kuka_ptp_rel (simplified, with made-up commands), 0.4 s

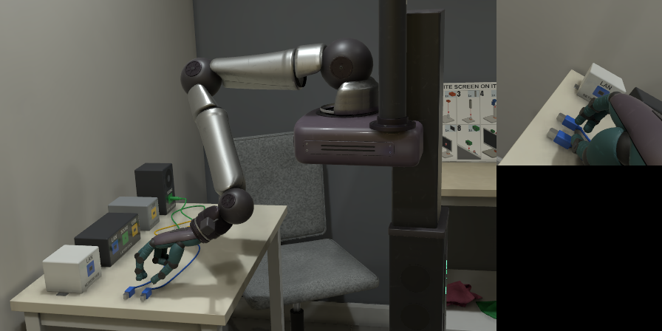R joints 0 94 38 111 6 -79 -30, 426 280 33, 29 24 -93, 94 11 32, 14, tips 18 52 119, 21 84 125, 4 80 122, -9 33 68, -20 33 62. Torso joints 844. Base. Camera -227 1430 615, 34 -91 -25, -94 -33 -5

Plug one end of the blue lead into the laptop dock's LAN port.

PTP_REL {A1 -0.82, A2 2.90, A3 -0.52, A4 -3.16, A5 -1.32, A6 0.38, A7 0.20}
GRIP(16.4)
SET_middle({middle_x 0.0, middle_y 1.7, middle_z 1.5})
